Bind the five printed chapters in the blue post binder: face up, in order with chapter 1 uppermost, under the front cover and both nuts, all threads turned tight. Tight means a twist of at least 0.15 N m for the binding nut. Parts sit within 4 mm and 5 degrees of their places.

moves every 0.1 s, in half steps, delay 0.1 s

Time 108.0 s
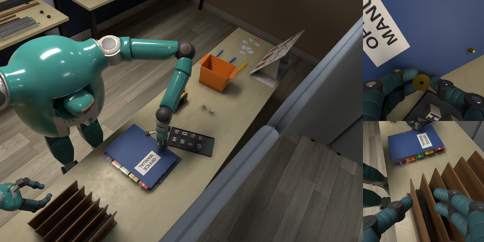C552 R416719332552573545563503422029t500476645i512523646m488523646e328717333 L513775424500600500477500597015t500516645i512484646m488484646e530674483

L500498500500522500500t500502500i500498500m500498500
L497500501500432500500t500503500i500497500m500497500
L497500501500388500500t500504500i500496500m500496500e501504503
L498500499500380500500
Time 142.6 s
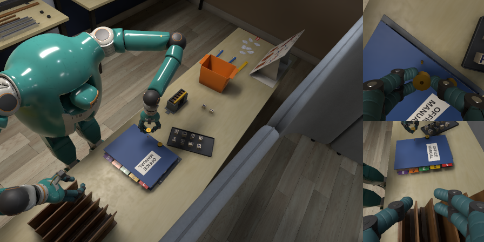C552 R440720341541573555578503438029t500476645i512523646m488523646e354717324 L498761434500600500600500499016t500517645i512484646m488483647e520674499

L498552510
L499554508
L500542504500496500500
L502526501500476500500
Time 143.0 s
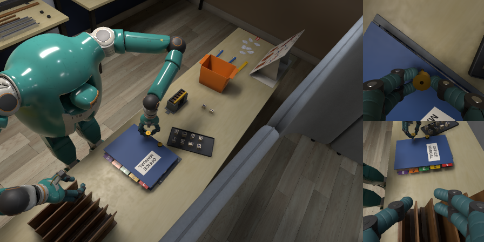C552 R440720341541573555578503438029t500476645i512523646m488523646e354717324 L498770435500600500600500499016t500517645i512484646m488483647e520680499

L500516500500456500500e501510498
L500508500498442499500e500506500
L499506502500434500500e500508504
L501506503500432500500
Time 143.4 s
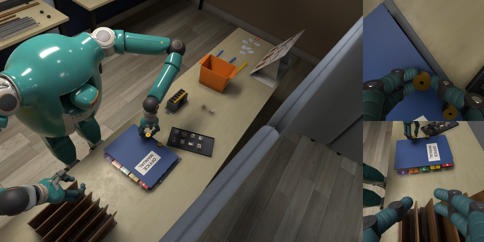C552 R440720341541573555578503438029t500476645i512523646m488523646e354717324 L498774435500600500594500533016t500517645i512484646m488483647e521683499

L499506502500438500500
L499506502500450500500
L502504501500462500500
L502502501500478500500
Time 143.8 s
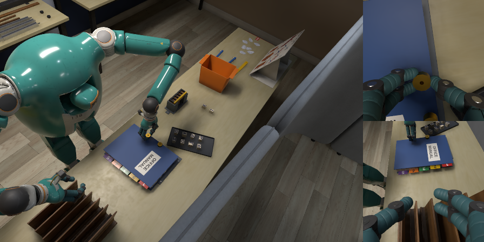C552 R440719341541573555578503438029t500476645i512523646m488523646e354717324 L497775436500600500573500569015t500516645i512485646m488483646e520685500

hold
hold
L503502499500550500500t500488495i500508498m500511496e501488494
L503502497500598500500t500481491i500513495m500516493
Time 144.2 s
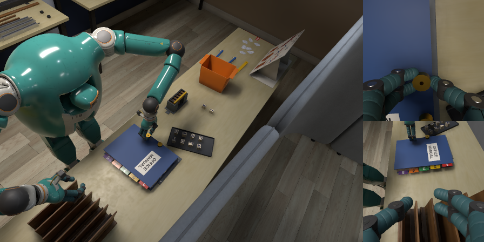C552 R440720341541573555578503438029t500476645i512523646m488523646e354717324 L497775436500600500571500570015t500516645i512485646m488483646e520686500

L503500497501618498500t500480491i500515495m500517493
L501500498501620498500i500515494e501484487
L501500498500620500500
L501500498500620500500
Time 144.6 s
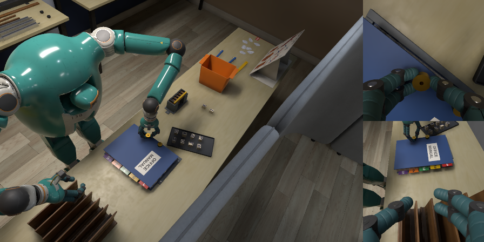C552 R440720341541573555578503438029t500476645i512523646m488523646e354717324 L498775435500600500600500490014t500515645i512485646m488484646e520683498

L499500497500620500500e501486487
L499500497501620498500
L498500499501620498500
L498500499500620500500e499484488
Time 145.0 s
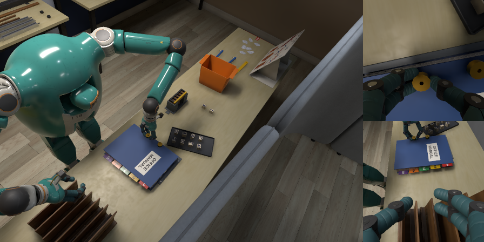C552 R440720341541573555578503438029t500476645i512523646m488523646e354717324 L498775435500600500555500416014t500515645i512485646m488484646e521680496

L498500499500620500500
L500500500500620500500
L499500502500620500500e499486488
L499500502501620498500
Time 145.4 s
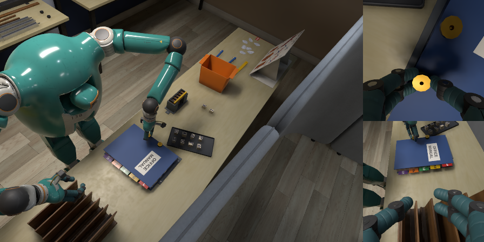C552 R440720341541573555578503438029t500476645i512523646m488523646e354717324 L497775435500600500469500405014t500516645i512485646m488484646e521677494

L499500502501620498500
L501500503500620500500e499484493
L501500503500620500500
L501500503501620498500
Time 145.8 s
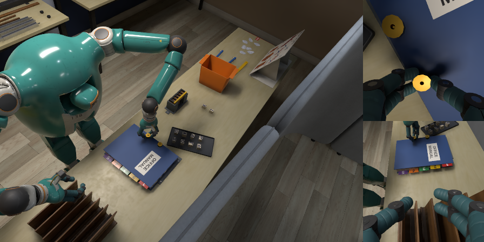C552 R440720341541573555578503438029t500476645i512523646m488523646e354717324 L497775435500600500406500465014t500516645i512486646m488484646e520674492

L501500503501620498500e498484490
L503500503500620500500
L504500502502620501500
L504500502501620498500e499484488
